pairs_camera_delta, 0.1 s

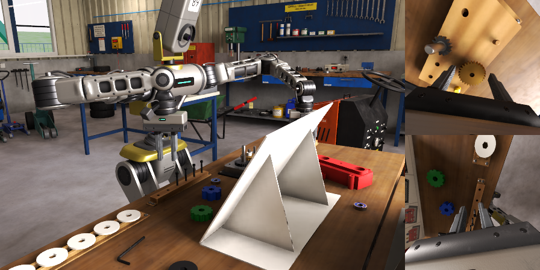R -97 57 914, 3 97 25, -98 -2 19, 28. L 404 21 1348, 2 97 25, 97 3 -22, 76. Base. Camera 412, -2 -97 -25

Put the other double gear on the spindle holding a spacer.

L: position x=+0 y=+0 z=+0 rotation rx=+0.2 ry=+0.0 rz=+0.1 grip=-48 | base forward=+0 left=+0 turn_left=+0.0
